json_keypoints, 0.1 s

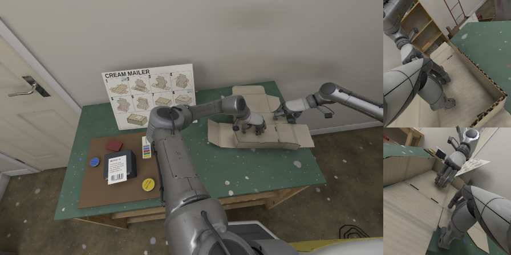R 659 -182 11, 2 22 -98, 8 97 22, 36, tips 14 13 122, 17 82 123, 6 47 80, -11 43 71. L 598 -15 19, 5 -1 -100, 8 100 0, 46, tips 13 -18 134, 25 -78 135, 6 -81 135, -11 -82 131. Base. Camera 133 251 823, 54 3 -84, -4 -100 -6
{"right": {"points": [656.7, -208.8, 128.1, 656.5, -209.3, 4.9, 661.1, -155.1, 17.3], "thumb": [13.5, 12.7, 121.6], "index": [16.6, 82.4, 123.2], "middle": [6.5, 47.0, 80.0], "ring": [-11.0, 43.5, 71.4]}, "left": {"points": [591.7, -13.6, 138.5, 600.8, 18.1, 18.6, 595.6, -47.2, 18.8], "thumb": [13.2, -18.1, 134.2], "index": [24.6, -78.4, 134.9], "middle": [6.3, -81.1, 135.4], "ring": [-11.3, -81.8, 131.4]}, "base": [0.0, 0.0, 0.000]}

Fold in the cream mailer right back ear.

{"right": {"points": [658.6, -206.5, 125.6, 659.0, -199.0, 4.1, 662.2, -159.4, 13.5], "thumb": [15.5, 21.8, 122.9], "index": [16.7, 82.6, 123.0], "middle": [6.5, 47.1, 80.2], "ring": [-11.0, 43.6, 71.8]}, "left": {"points": [591.9, -12.0, 125.8, 601.1, 19.2, 6.0, 595.9, -44.5, 6.0], "thumb": [14.2, -22.1, 134.2], "index": [24.6, -84.7, 135.9], "middle": [6.3, -80.5, 134.9], "ring": [-11.4, -82.0, 131.4]}, "base": [0.1, 0.1, 0.001]}
